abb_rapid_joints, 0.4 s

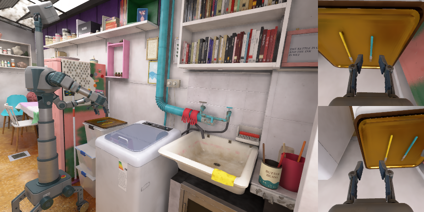R joints 57 31 -68 95 -136 85 -119, 566 -129 149, 35 -4 -93, 7 100 -1, 43. L joints 31 -7 -17 77 -2 -89 14, 597 86 90, 34 -4 -94, 8 100 -1, 43. Torso joints 534. Base. Camera -593 -1573 539, 83 53 -16, 54 -84 6
T_ROB_R: MoveAbsJ [56.8,30.9,-68.2,94.8,-136.4,84.7,-118.5], vmax, fine, tool0;
T_ROB_R: g_MoveTo 43.3;
T_ROB_L: MoveAbsJ [31.1,-6.9,-16.9,77.4,-1.8,-89.0,13.9], vmax, fine, tool0;
T_ROB_L: g_MoveTo 43.1;
Set_torso [534.2];
Set_base [0.0,0.0,0.0];

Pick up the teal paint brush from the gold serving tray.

T_ROB_R: MoveAbsJ [56.7,31.0,-68.1,94.3,-136.3,84.3,-119.0], vmax, fine, tool0;
T_ROB_L: MoveAbsJ [31.5,-7.1,-17.1,76.6,-2.0,-88.7,14.1], vmax, fine, tool0;
Set_base [2.5,-0.7,0.3];
